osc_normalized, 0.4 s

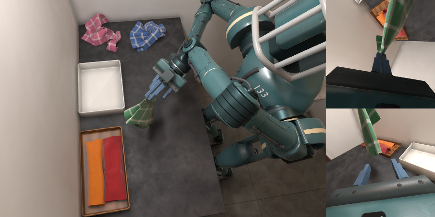R 400 -115 147, 69 65 -32, 70 -71 8, 60. L 450 -18 304, 74 42 -52, -60 76 -25, 3. Camera 511 372 1063, -12 -40 -91, -99 15 6

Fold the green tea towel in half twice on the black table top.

[0.039, 0.091, 0.013, 0.078, -0.057, -0.216, -0.09, 0.100, -0.008, 0.061, 0.145, -0.152, -0.217, 1.00]
